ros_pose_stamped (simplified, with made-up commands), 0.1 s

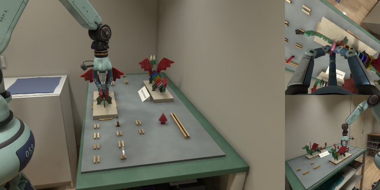R 360 258 130, 1 -5 -100, -7 100 -5, 2, tips 0 -13 147, 6 4 146, -7 4 145. Base. Camera 425 -735 514, 11 91 -39, 99 -11 1
pose: {position: {x: 0.3599, y: 0.2585, z: 0.1300}, orientation: {x: -0.036, y: 0.999, z: -0.026, w: 0.002}}
gripper: {position: 0.0022}
thumb: {thumb_x: 0.0000, thumb_y: -0.0126, thumb_z: 0.1471}
index: {index_x: 0.0057, index_y: 0.0040, index_z: 0.1458}
middle: {middle_x: -0.0066, middle_y: 0.0040, middle_z: 0.1452}
base: {forward: 0.0000, left: 0.0000, turn_left: 0.000}

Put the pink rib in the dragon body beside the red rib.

pose: {position: {x: 0.3598, y: 0.2582, z: 0.1300}, orientation: {x: -0.036, y: 0.999, z: -0.026, w: 0.002}}
gripper: {position: 0.0000}
thumb: {thumb_x: 0.0000, thumb_y: 0.0024, thumb_z: 0.1391}
index: {index_x: -0.0012, index_y: -0.0080, index_z: 0.1388}
middle: {middle_x: -0.0006, middle_y: -0.0060, middle_z: 0.1402}
base: {forward: -0.0001, left: 0.0000, turn_left: 0.000}
